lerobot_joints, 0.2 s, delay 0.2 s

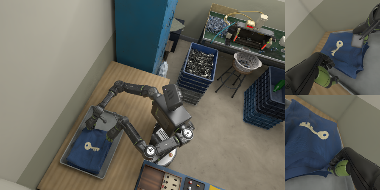R joints 67 54 -67 88 62 -59 24, 593 -302 866, 0 0 -100, 98 18 0, 0, tips 16 38 126, 20 51 126, 8 52 128, -12 47 122, -28 49 109. L joints 94 -3 -87 83 59 -92 88, 491 -121 966, -5 -1 -100, -100 -5 5, 34, tips 15 -23 125, 21 -71 125, 4 -72 126, -13 -72 121, -28 -74 109. Torso joints 366. Base. Camera 705 406 2490, -35 -41 -84, -84 54 9
{"right_j1.pos": 66.6, "right_j2.pos": 53.9, "right_j3.pos": -66.8, "right_j4.pos": 87.6, "right_j5.pos": 61.7, "right_j6.pos": -58.8, "right_j7.pos": 24.0, "right_grip.pos": 0, "right_thumb_x.pos": 15.7, "right_thumb_y.pos": 37.9, "right_thumb_z.pos": 125.8, "right_index_x.pos": 20.3, "right_index_y.pos": 51.0, "right_index_z.pos": 125.7, "right_middle_x.pos": 8.0, "right_middle_y.pos": 52.2, "right_middle_z.pos": 127.7, "right_ring_x.pos": -12.1, "right_ring_y.pos": 46.6, "right_ring_z.pos": 121.6, "right_little_x.pos": -27.8, "right_little_y.pos": 49.1, "right_little_z.pos": 109.2, "left_j1.pos": 94.3, "left_j2.pos": -3.0, "left_j3.pos": -87.1, "left_j4.pos": 83.2, "left_j5.pos": 59.5, "left_j6.pos": -92.0, "left_j7.pos": 88.1, "left_grip.pos": 35, "left_thumb_x.pos": 14.6, "left_thumb_y.pos": -22.5, "left_thumb_z.pos": 124.5, "left_index_x.pos": 20.8, "left_index_y.pos": -71.1, "left_index_z.pos": 125.1, "left_middle_x.pos": 4.1, "left_middle_y.pos": -71.7, "left_middle_z.pos": 125.8, "left_ring_x.pos": -12.6, "left_ring_y.pos": -71.7, "left_ring_z.pos": 121.2, "left_little_x.pos": -27.6, "left_little_y.pos": -74.2, "left_little_z.pos": 109.2, "t1.pos": 366.3, "forward.pos": 0.0, "left.pos": 0.0, "turn_left.pos": 0.0}

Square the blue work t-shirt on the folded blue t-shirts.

{"right_j1.pos": 66.3, "right_j2.pos": 54.3, "right_j3.pos": -66.8, "right_j4.pos": 88.2, "right_j5.pos": 61.5, "right_j6.pos": -58.7, "right_j7.pos": 24.2, "right_grip.pos": 36, "right_thumb_x.pos": 15.4, "right_thumb_y.pos": 19.1, "right_thumb_z.pos": 123.9, "right_index_x.pos": 21.1, "right_index_y.pos": 73.0, "right_index_z.pos": 124.8, "right_middle_x.pos": 4.1, "right_middle_y.pos": 72.0, "right_middle_z.pos": 125.3, "right_ring_x.pos": -12.8, "right_ring_y.pos": 72.0, "right_ring_z.pos": 122.2, "right_little_x.pos": -28.0, "right_little_y.pos": 74.2, "right_little_z.pos": 109.5, "left_j1.pos": 94.3, "left_j2.pos": -3.0, "left_j3.pos": -87.1, "left_j4.pos": 83.2, "left_j5.pos": 59.5, "left_j6.pos": -92.0, "left_j7.pos": 88.1, "left_grip.pos": 35, "left_thumb_x.pos": 14.6, "left_thumb_y.pos": -22.2, "left_thumb_z.pos": 124.6, "left_index_x.pos": 20.7, "left_index_y.pos": -71.3, "left_index_z.pos": 125.1, "left_middle_x.pos": 4.1, "left_middle_y.pos": -71.6, "left_middle_z.pos": 125.8, "left_ring_x.pos": -12.7, "left_ring_y.pos": -71.6, "left_ring_z.pos": 121.3, "left_little_x.pos": -27.6, "left_little_y.pos": -74.0, "left_little_z.pos": 109.2, "t1.pos": 366.2, "forward.pos": -0.1, "left.pos": 0.0, "turn_left.pos": 0.0}
